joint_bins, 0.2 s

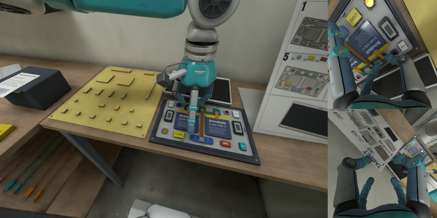R joints 117 52 -85 98 110 -102 -23, 442 -182 382, 10 -26 -96, 1 97 -26, 60, tips 0 -37 123, 36 0 123, 0 36 123, -36 0 123. L joints 69 18 -75 87 68 -85 -4, 410 4 31, 2 -1 -100, -8 100 -1, 16, tips 0 15 123, 95 0 110, 0 -14 123, -96 0 109. Torso joints 429. Base. Head 13 46. Camera 156 18 258, 68 16 -72, 22 -97 0

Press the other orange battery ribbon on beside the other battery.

128 128 128 128 128 128 128 121 128 128 128 128 128 128 128 128 128 128 128 128 126 127 132 128 126 124 154 49 128 129 128 128 128 128 128 127 128 128 128 128 128 128 128 128 128 128
